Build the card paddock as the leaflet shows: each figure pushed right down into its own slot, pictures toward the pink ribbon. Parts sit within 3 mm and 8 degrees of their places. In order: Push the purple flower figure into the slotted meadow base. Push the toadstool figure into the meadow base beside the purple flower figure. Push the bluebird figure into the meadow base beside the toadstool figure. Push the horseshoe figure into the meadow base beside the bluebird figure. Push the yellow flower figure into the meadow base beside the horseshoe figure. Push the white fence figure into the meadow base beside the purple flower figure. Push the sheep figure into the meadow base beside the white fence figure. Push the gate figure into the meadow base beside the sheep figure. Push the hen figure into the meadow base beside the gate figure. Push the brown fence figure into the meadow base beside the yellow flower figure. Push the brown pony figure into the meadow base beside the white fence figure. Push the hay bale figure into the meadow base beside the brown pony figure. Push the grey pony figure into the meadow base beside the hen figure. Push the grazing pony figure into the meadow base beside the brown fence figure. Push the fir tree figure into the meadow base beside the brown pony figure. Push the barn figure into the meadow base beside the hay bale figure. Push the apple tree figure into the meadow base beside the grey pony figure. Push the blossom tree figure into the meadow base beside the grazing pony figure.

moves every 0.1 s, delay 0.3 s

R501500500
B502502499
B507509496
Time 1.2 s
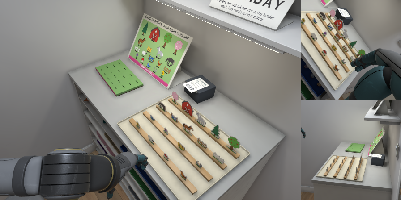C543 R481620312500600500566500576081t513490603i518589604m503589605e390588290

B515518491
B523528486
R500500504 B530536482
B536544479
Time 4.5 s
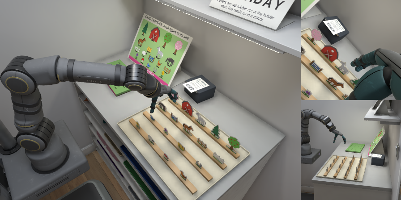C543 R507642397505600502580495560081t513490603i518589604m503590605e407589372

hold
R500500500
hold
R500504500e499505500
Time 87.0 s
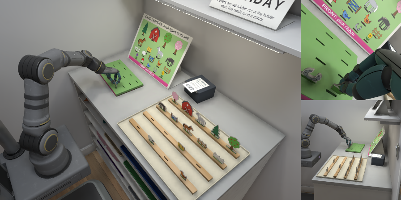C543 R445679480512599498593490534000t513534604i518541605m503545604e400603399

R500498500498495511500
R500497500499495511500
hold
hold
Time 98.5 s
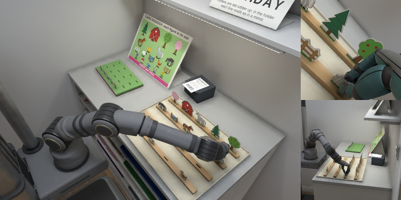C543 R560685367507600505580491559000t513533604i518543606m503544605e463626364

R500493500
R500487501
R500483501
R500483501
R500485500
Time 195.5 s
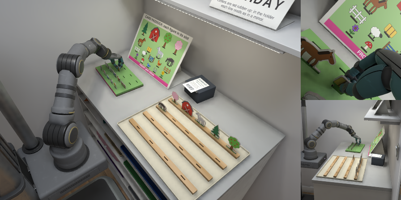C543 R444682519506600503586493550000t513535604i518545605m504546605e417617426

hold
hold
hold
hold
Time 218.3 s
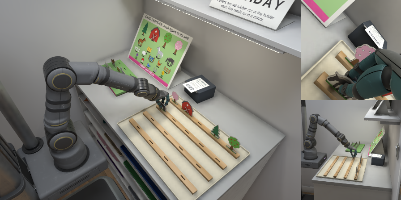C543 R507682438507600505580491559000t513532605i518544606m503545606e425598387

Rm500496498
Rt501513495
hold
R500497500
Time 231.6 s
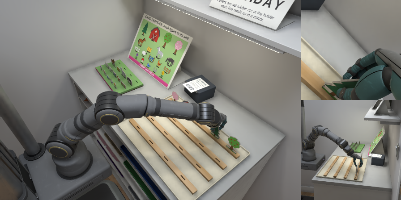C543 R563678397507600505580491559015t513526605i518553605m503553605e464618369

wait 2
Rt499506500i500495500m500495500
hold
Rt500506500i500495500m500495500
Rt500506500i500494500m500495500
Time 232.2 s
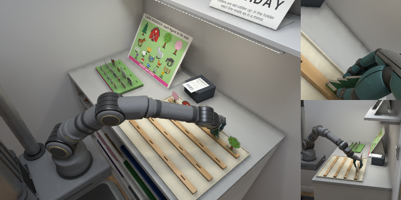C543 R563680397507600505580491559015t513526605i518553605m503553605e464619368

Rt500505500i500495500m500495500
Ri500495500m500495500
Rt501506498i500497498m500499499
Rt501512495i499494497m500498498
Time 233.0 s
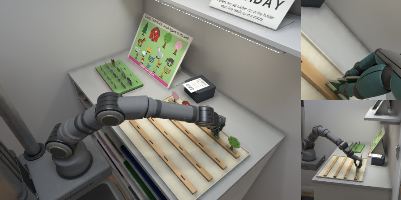C543 R563680397507600505580491559000t513534605i518545605m503546605e464619368

R500498500
R500495500
R500490500
R500485500
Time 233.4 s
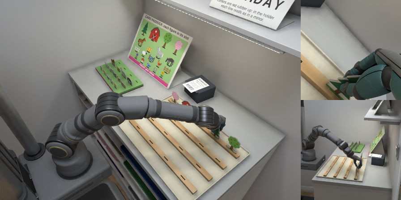C543 R563680397507600505580491559000t512534604i517545605m503545605e464619368

R500483500
R500484500
R501488500
hold
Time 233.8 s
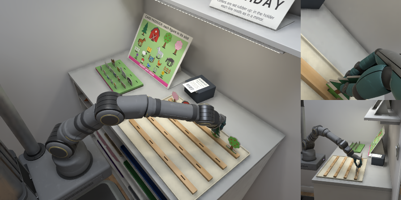C543 R563678397507600505580491559000t512534604i517545605m503545605e464618369

hold
R500499500
hold
hold
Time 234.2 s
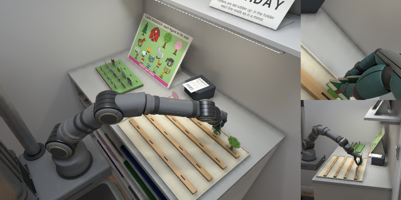C543 R563673397507600505580491559000t512534604i517545605m503545605e463618369

R496493504
R492486509
R483479518
R476475527
R468473536500501500500
R462471541
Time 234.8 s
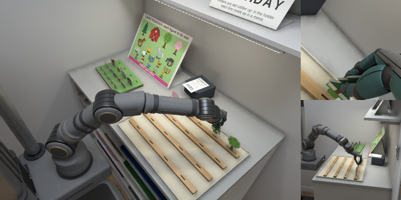C543 R561671399507600505580491559000t512534604i517545605m503545605e461615370

R458472545
R457475546
R456482548
R455489549500501500500
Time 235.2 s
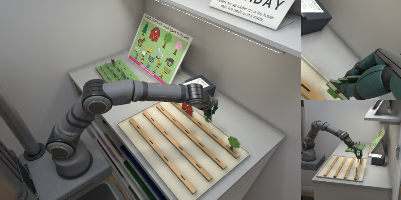C543 R552663408508600505581491558000t512534604i517545605m503545605e453609373

R454495550
R454498550
R454499550
R454500550
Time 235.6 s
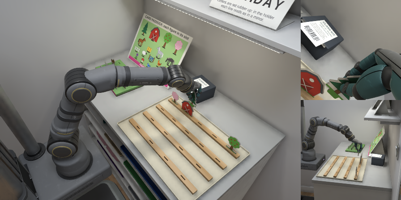C543 R537656424508600505581491558000t512534604i517545605m503545605e441602377

R455501550500501500500
R455502550
R455502550m501495497
R454502550
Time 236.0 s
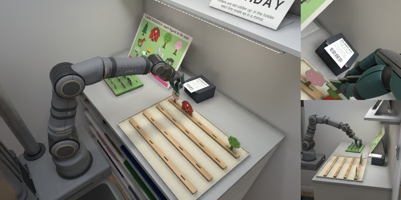C543 R521655441508600505581490557000t512534604i517545605m503545605e432599380

R455502550
R456502551
R457502552500501500500
R457502553
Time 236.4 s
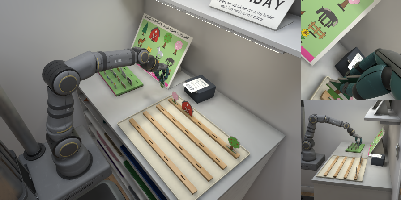C543 R505656457508600505582490557000t512534604i517545605m503545605e427598382

R459503554
R460503555501501500500
R462503556
R464502557
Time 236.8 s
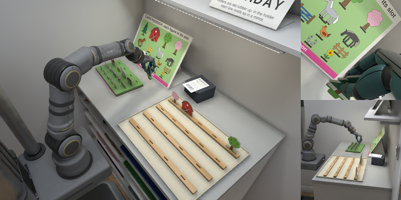C543 R489657474508600505582490556000t512534604i517545605m504545605e427600388

R466502558
R468502557
R471502552501501499500
R475502545
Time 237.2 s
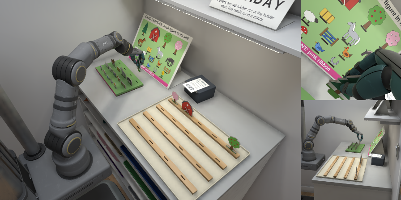C543 R475658493509600505583490555000t512534604i517545605m504545605e428604400

R482501534
R487501525
R494500514
hold
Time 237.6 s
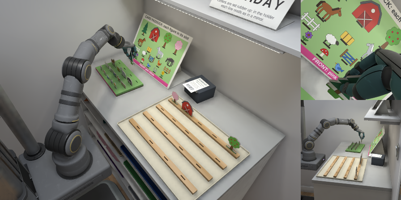C543 R464659513509599505583490554000t512534604i517545605m504545605e427617417

hold
R501499499
hold
hold
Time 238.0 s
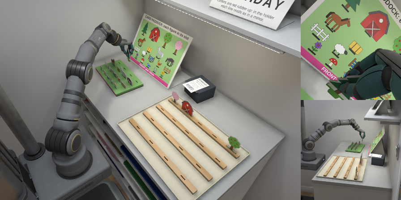C543 R461659518509599505583489554000t512534604i517545605m504545605e426621421

hold
R501499499
R501499498
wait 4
B500504500
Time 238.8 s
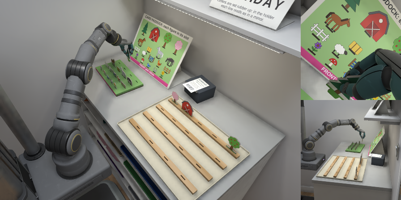C543 R461659518509599506583489554000t512534604i517545605m504545605e426621421

B500516500
B499533500
R499500502499500500500 B499547500
B499554500
B499553500
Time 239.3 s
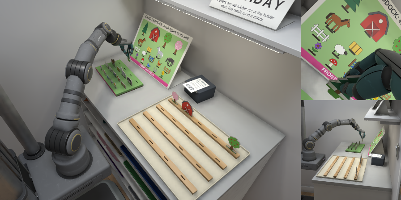C543 R460659519509599506583489554000t512534604i517545605m504545605e425621422

B499545500
B500531500
hold
hold
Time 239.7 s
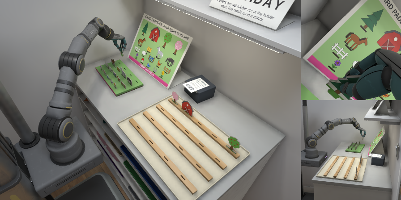C543 R448659535509599505583490554000t512534604i517545605m504545605e413621438

hold
hold
R499501501
hold
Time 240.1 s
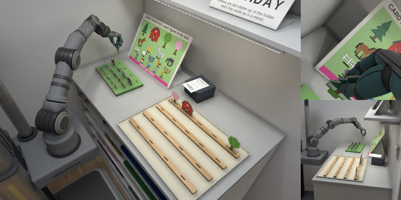C543 R443659541509599505583490554000t512534604i517545605m504545605e408621444

hold
R499505501
R498513503
R498524503
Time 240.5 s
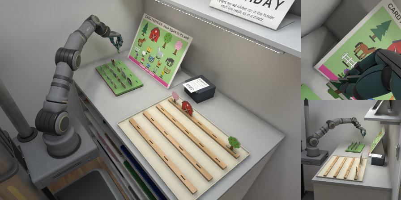C543 R443659541509599505583490554000t512534604i517545605m504545605e408621444

R500530502
R500532500
R500529499
R500521499
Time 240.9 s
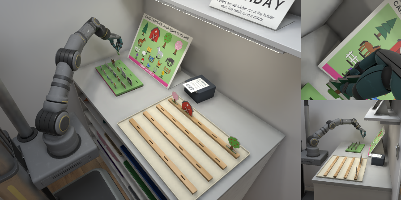C543 R442665542509599505583490554000t512534604i517545605m504545605e408622445

R501513499
R501506500
hold
R500501499
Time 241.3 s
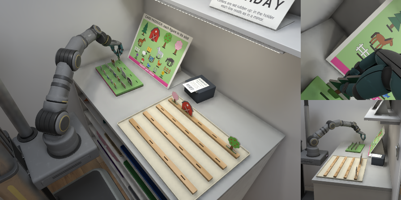C543 R442673542509599505583490554000t512534604i517545605m504545605e408622445

hold
hold
hold
hold
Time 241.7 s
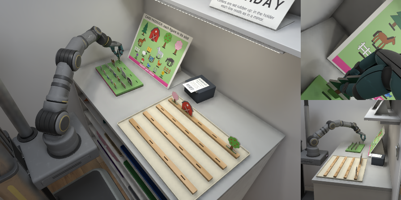C543 R442675542509599505583490554000t512534604i517545605m504545605e408622445

R500501500501500501500
R500504500
R500506500501500502500
R500507500
R500507499501500501500
R500507499
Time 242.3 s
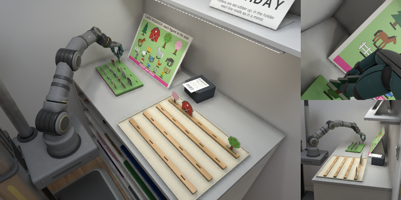C543 R442676542508599506583490554000t512534604i517545605m504545605e408622445

R500506499
R501506500
R501507500
R501505499
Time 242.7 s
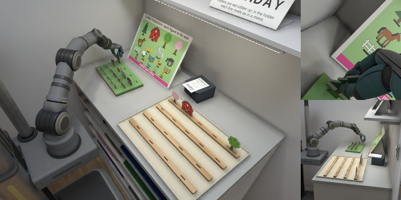C543 R442678542507600507583490554000t512534604i517545605m504545605e408622445

hold
hold
hold
Rt501509497i500494498m500497499
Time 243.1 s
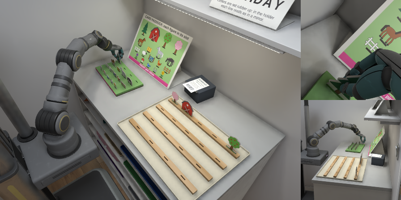C543 R442680542507600506583490554000t512534604i517545605m504545605e408623446

Rt500502500i500499500m500499500
Rt500499500i500501500m500501500
Rt500499500i500501500m500501500
Rt500498499i500502499m500502499
Rt500498500i500502500m500503500
Rt500494500i500506500m500506500
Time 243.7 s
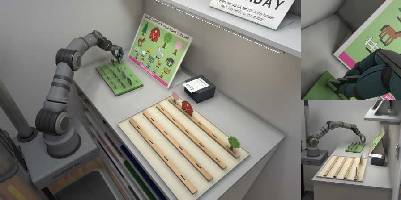C543 R442680542508600507583490554000t512533605i517546606m503546605e408623445

hold
Ri500504500
hold
hold
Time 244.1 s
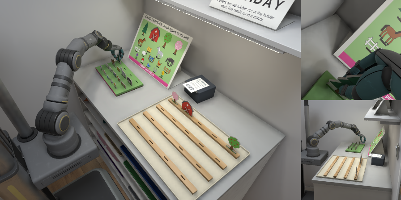C543 R442680542507600507583490554009t512529605i517550605m503551605e408623445

hold
R501498500
R501494500
R500488499
R500480499
R500473499
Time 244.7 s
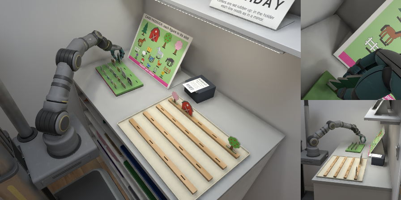C543 R442680542508600507583490554014t512526605i517553606m503553605e408623445

R501468499
R502467497
R507470490
R514476479500499500500
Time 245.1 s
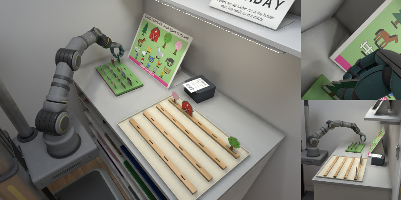C543 R442675542508599507583490554014t512526605i517553606m503553605e408622445

R523484464
R530489451
R535492443
R537494439499499500500
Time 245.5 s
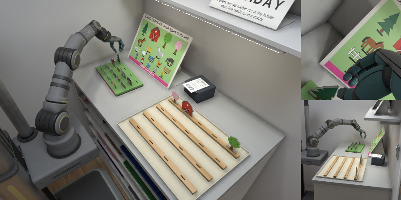C543 R444665540508599507583490554014t512526605i517553606m503553605e408619442

R538494439
R539494439
R539494439
R539494440
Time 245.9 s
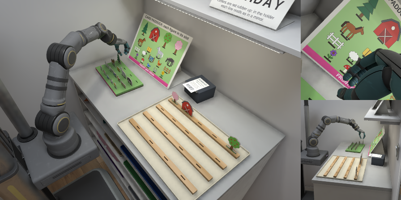C543 R455662523508599507583490555014t512526605i517553606m503553605e410607427

R540494440499499501500
R542494441
R544496442
R545497444
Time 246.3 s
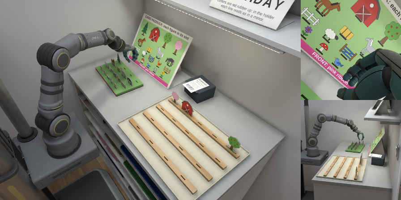C543 R468660502508599507582490556014t512526605i517553606m503553605e409600414

R546500445
R548503447500499500500
R549505448
R551506449
